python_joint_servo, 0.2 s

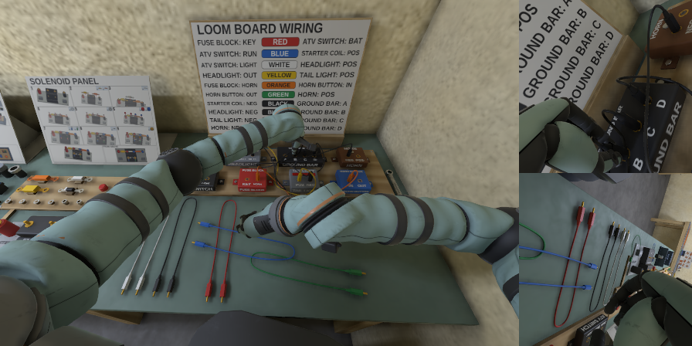R joints 70 30 -66 128 67 -76 -14, 344 90 147, 71 26 -65, -54 80 -27, 12, tips 14 22 90, 14 57 91, 6 36 63. L joints 73 19 -54 55 59 -71 57, 662 40 63, 3 5 -100, -98 21 -2, 0, tips 12 -33 103, 13 -50 106, 6 -38 54. Torso joints 279. Base. Head 14 43. Camera 116 20 545, 65 18 -74, 24 -97 -2
right.servo_j([1.220, 0.524, -1.156, 2.236, 1.169, -1.327, -0.248])
right.gripper.move(0.012)
right.move_thumb(0.014, 0.022, 0.090)
right.move_index(0.014, 0.057, 0.091)
right.move_middle(0.006, 0.036, 0.063)
left.servo_j([1.271, 0.336, -0.951, 0.961, 1.030, -1.247, 1.003])
left.gripper.move(0.000)
left.move_thumb(0.012, -0.033, 0.103)
left.move_index(0.013, -0.050, 0.106)
left.move_middle(0.006, -0.038, 0.054)
torso.move(0.279)
base.move(0.000, 0.000, 0.000)
head.move(0.243, 0.751)

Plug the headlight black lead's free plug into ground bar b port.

right.servo_j([1.222, 0.525, -1.153, 2.232, 1.174, -1.323, -0.252])
right.move_middle(0.005, 0.037, 0.063)
left.servo_j([1.275, 0.334, -0.946, 0.952, 1.042, -1.256, 0.995])
left.move_thumb(0.020, -0.070, 0.079)
left.move_index(0.023, -0.010, 0.077)
left.move_middle(0.005, -0.038, 0.053)
